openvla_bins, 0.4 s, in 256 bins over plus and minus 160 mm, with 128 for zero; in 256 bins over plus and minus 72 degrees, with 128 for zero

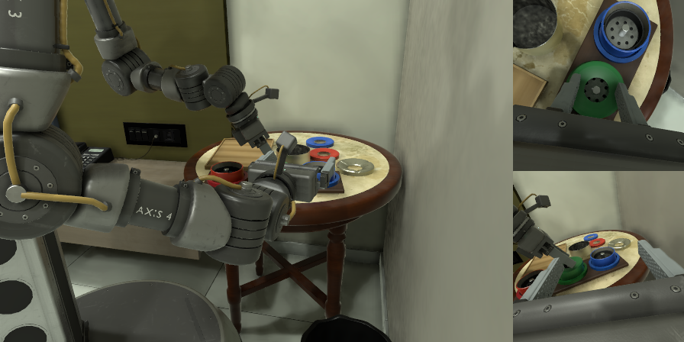R 82 -20 726, 38 -37 85, 92 12 -37, 110. L 40 -27 914, 52 75 40, 16 37 -91, 52. Base. Camera 532, -4 -92 -38

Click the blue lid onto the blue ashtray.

128 128 128 128 128 128 255 127 119 125 128 128 128 121 128 128 128
